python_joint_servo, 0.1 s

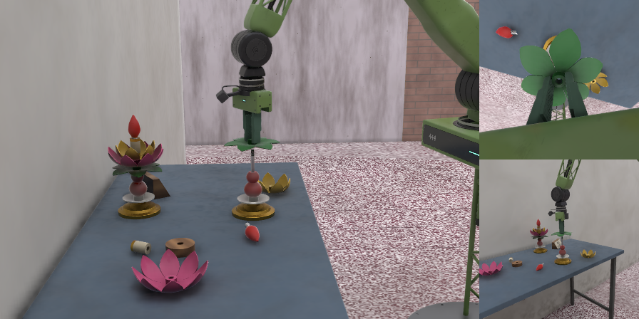R joints 1 36 119 -1 26 -20, 743 -13 954, 0 -1 -100, 33 -94 1, 22. Torso joints 678. Base. Camera 1171 1495 1333, -24 -93 -26, -97 26 -2
arm.servo_j([0.017, 0.626, 2.068, -0.014, 0.446, -0.341])
arm.gripper.move(0.022)
torso.move(0.678)
base.move(0.000, 0.000, 0.000)

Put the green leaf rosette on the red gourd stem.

arm.servo_j([0.017, 0.638, 2.072, -0.014, 0.432, -0.340])
arm.gripper.move(0.018)
